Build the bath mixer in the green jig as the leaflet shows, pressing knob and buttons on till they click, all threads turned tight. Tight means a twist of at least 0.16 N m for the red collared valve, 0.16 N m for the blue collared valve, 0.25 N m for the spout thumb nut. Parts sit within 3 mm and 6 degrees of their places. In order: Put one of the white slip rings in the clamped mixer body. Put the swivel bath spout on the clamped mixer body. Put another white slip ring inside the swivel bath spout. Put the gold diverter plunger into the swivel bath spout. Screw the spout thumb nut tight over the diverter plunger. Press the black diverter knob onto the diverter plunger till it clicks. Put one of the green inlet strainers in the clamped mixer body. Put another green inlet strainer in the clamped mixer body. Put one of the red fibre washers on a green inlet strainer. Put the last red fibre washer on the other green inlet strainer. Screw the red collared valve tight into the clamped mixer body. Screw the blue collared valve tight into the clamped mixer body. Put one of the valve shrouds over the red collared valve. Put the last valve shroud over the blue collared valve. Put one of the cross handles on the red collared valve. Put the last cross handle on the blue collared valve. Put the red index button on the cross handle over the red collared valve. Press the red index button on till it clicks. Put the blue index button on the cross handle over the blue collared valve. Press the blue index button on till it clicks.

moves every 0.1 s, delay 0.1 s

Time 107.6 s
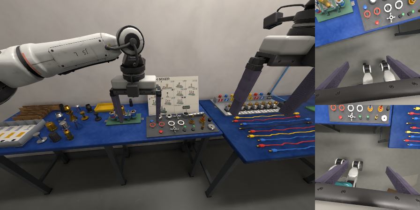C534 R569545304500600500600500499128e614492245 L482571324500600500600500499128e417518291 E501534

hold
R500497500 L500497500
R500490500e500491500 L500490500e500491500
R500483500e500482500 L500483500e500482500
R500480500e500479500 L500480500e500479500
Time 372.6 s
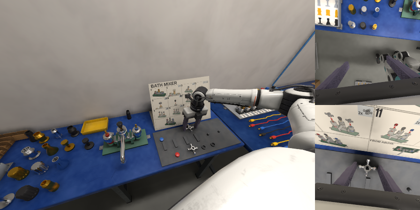C540 R549637352500600500597500526072e604547306 L387566234500600500587500550128e373529167 E470540

hold
hold
hold
hold
R499490499
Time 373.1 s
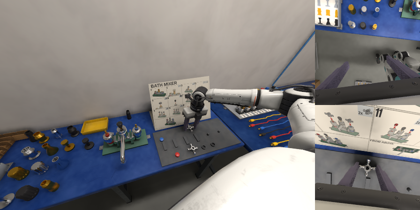C540 R549638352500600500597500526058e604547306 L387566234500600500587500550128e373529167 E470540

R498479499
R492471498
R485467497
R476466495
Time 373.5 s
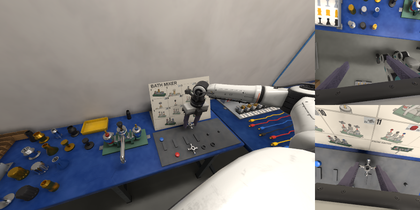C540 R546626351500600500597500526058e604545306 L387566234500600500587500550128e373529167 E470540

R467469492
R460473490
R455477490
R452481489e470500521
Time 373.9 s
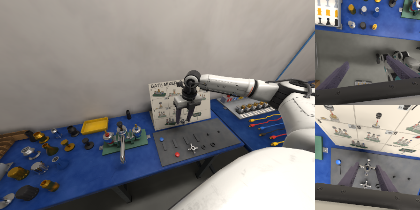C540 R529614347500600500597500526058e596546313 L387566234500600500587500550128e373529167 E470540

R451483489e466499521
R451483489e462500520
R451483489e460498518
R451483488
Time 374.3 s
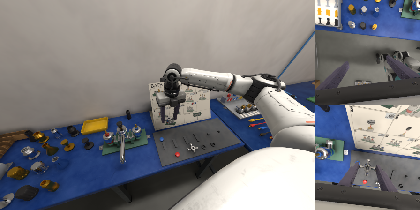C540 R507606342501600500597499526058e579545322 L388566234500600500587500550128e373529167 E470540

R451483488
R450483489
R450483489
R451483489
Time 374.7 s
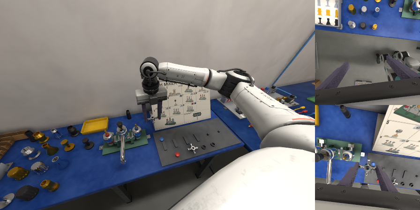C540 R485598337501600500597499526058e558543327 L387566234500600500587500550128e373529167 E470540

R451483489
R451483489
R451484489
R451484489
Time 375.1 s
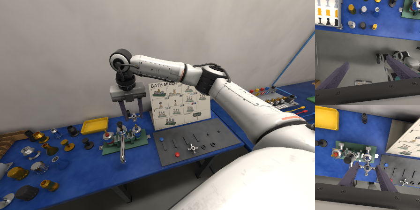C540 R463591332501600500597499526058e536538326 L387566234500600500587500550128e373529167 E470540

R452485489
R455489489
R458495490
R464504492
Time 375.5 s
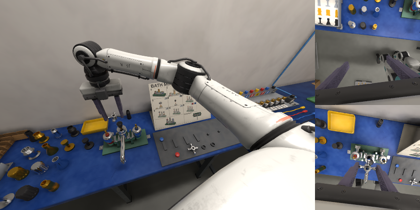C540 R443586327501600499597499526058e516534319 L388566234500600500587500550128e373529167 E470540

R471512494
R479521496
R485526497
R491527499
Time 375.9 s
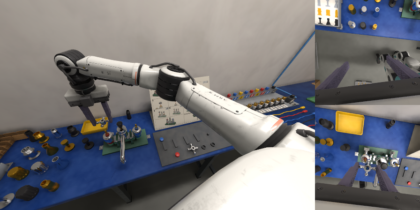C540 R433594325501600500597499526058e506536313 L388566234500600500587500550128e373529167 E470540

R496524500
R500517500
R500511500
R500505500
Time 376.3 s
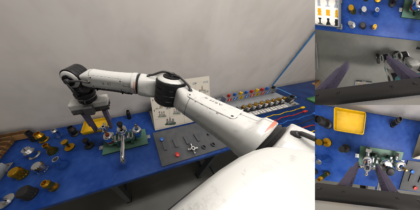C540 R432603325500600500597500526058e506540313 L388566234500600500587500550128e373529167 E470540

hold
hold
R501500500
hold
R500500500
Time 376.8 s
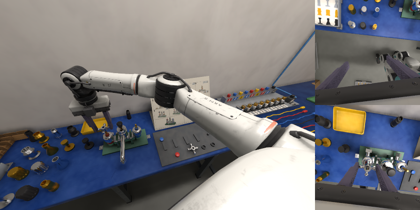C540 R432603325500600500596500526058e506541313 L387566234500600500587500550128e373529167 E470540

hold
R500500500
R500501500
R500503500
R500504500
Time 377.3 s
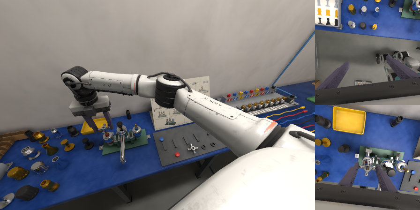C540 R432604325500600500597500526058e506541313 L387566234500600500587500550128e373529167 E470540

R500505500
R500505500
R500505500
R500505500
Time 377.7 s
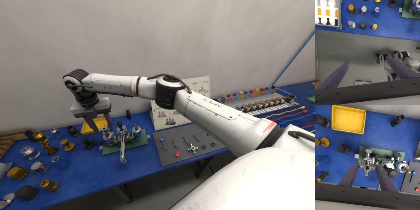C540 R432606325500600500597500526058e506542313 L387566234500600500587500550128e373529167 E470540

R500505500
R500505500
R500505500
R500505500
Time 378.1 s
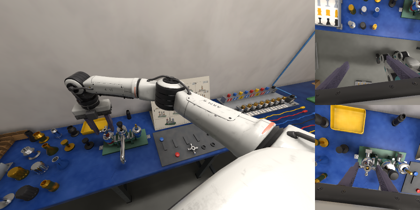C540 R432608325500600500597500526058e506543312 L387566234500600500587500550128e373529167 E470540

R500505500
R500505500
R500505500
R500504500
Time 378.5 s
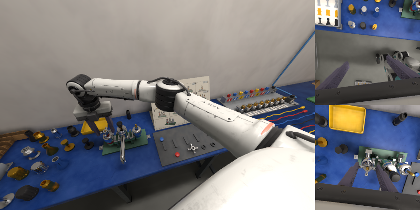C540 R432611325500600500597500526058e506545312 L387566234500600500587500550128e373529167 E470540

R500502500
hold
hold
R500500500500500500514
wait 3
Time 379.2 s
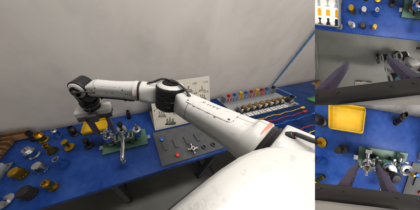C540 R432612325500600500597500526059e506545312 L387566234500600500587500550128e373529167 E470540

hold
hold
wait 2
R500490500
R501478500
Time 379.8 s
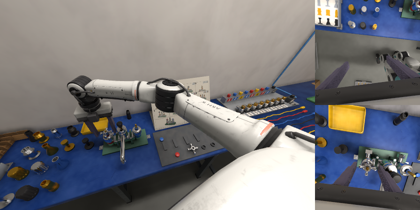C540 R432610325500600500596500526072e506544312 L387566234500600500587500550128e373529167 E470540

R502468500
R503463499
R508464499
R516470499
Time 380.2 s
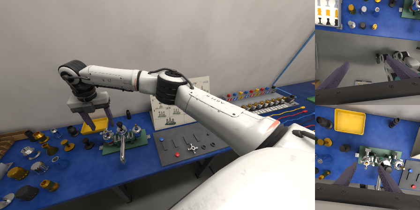C540 R434595325500600500597500526072e508536314 L387566234500600500587500550128e373529167 E470540

R525479499
R532487498
R539497497500501500500
R545506496
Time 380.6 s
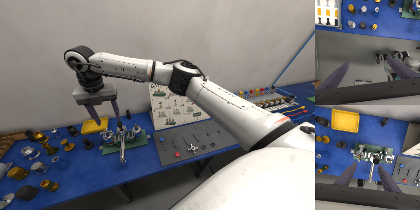C540 R448589324499600501597500526072e522535322 L387566234500600500587500550128e373529167 E470540

R550512496499501499500
R552516497499502499500
R553518497
R553518496499501499500
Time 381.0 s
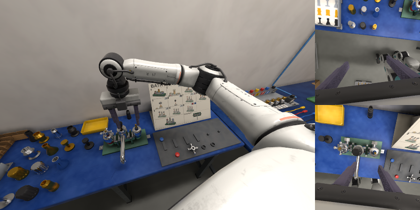C540 R470595322499600501597500524072e544540327 L387566234500600500587500550128e373529167 E470540

R552518496499502499500
R552518496
R553518496499501499500
R553517496499502499500
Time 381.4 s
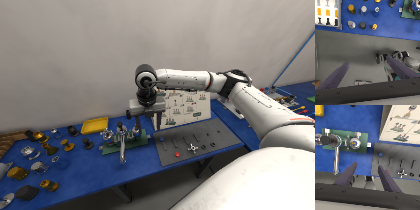C540 R493602321500600501598500522072e568545325 L388566234500600500587500550128e373529167 E470540

R552517496
R552517497500501500500
R552517497500501500500
R552517496499502499500
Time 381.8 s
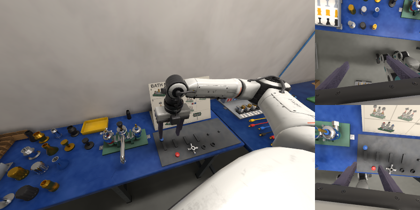C540 R517610319499600501598501520072e592545315 L388566234500600500587500550128e373529167 E470540

R551518496
R548519497500501499500
R542519497
R535520497
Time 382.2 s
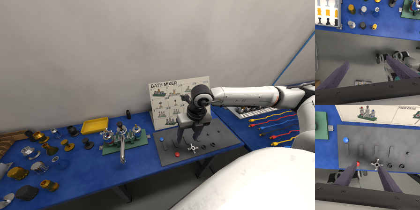C540 R538618317500600500598500518072e610541300 L388566234500600500587500550128e373529167 E470540

R524521499
R514520499
R507517499
R502512500
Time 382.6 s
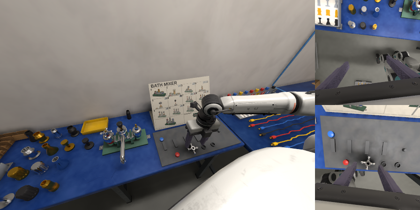C540 R545627317500600500598500518072e614540295 L387566234500600500587500550128e373529167 E470540

R500506500
hold
hold
R499507500
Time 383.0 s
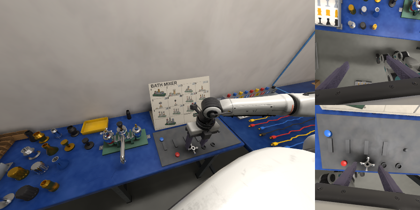C540 R545628317500600500598500518072e614540295 L388566234500600500587500550128e373529167 E470540

R499514500
R500517500
R500516500
R500512500
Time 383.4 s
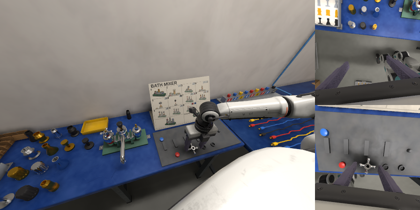C540 R545635317500600500598500518072e613542297 L388566234500600500587500550128e373529167 E470540

R500508500
R500504501
hold
hold
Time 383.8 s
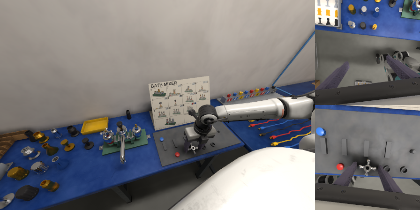C540 R545637317500600500598500518072e612543298 L387566234500600500587500550128e373529167 E470540

R500500500500500500480
hold
hold
hold
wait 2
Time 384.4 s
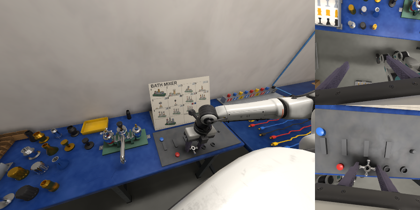C540 R545637317500600500598500518058e612543298 L387566234500600500587500550128e373529167 E470540

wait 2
R498491500
R494481501
R484475504
R473474506
